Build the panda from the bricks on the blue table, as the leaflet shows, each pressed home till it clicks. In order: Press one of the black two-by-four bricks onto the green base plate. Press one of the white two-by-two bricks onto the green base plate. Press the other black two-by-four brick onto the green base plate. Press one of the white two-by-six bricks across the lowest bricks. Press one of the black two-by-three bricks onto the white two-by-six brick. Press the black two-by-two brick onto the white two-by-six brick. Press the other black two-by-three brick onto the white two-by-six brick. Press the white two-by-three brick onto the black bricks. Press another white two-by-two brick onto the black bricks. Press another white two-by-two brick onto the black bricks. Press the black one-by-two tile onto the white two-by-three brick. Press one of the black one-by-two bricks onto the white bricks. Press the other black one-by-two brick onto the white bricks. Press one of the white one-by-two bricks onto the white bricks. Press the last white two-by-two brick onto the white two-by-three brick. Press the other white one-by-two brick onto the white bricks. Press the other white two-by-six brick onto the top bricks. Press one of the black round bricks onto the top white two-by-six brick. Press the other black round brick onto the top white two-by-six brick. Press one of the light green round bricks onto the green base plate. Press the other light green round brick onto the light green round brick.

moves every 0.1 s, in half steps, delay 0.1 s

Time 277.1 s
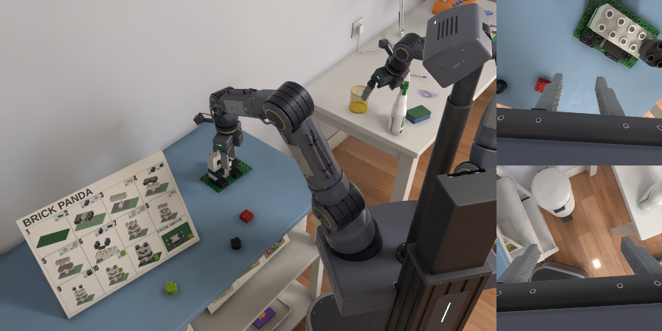C543 R597746601480592533587501549109e663671529 L473765535500600500532500595044e515670479

L512542377498452501500
L513544374498450501500
L513544374500448500500
L513544381500448500500
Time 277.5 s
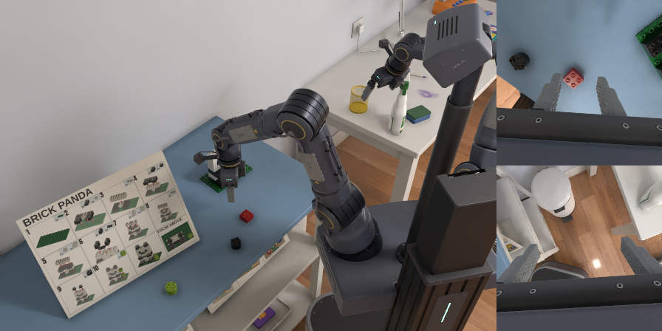C543 R597746601480592533587501549109e663671529 L475775509500600500496500600047e522667469

L511542394500452500500
L510536417498462501503
L505530442498476501500
L503524463500488500500
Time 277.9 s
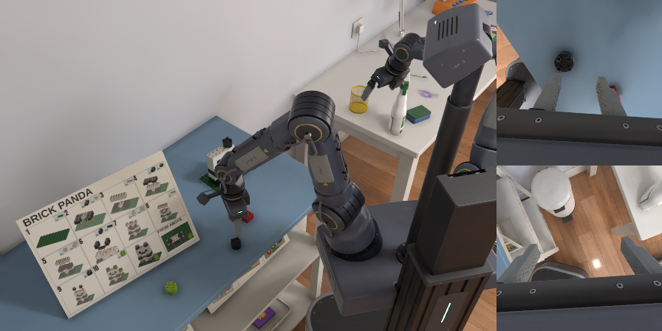C543 R597746601480592533587501549109e663671529 L477784488500600500463500593047e525667467

L502514485500496500500
hold
L501500497
L501498497
